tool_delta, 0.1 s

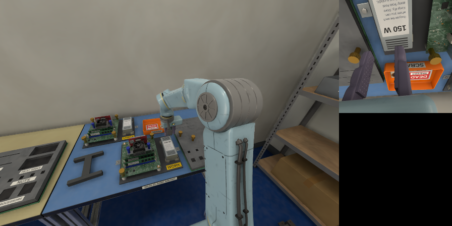R -13 436 495, -1 100 0, -94 -1 -35, 31. Camera 527, 0 53 85, 100 0 0

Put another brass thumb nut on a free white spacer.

R482452508501500462500
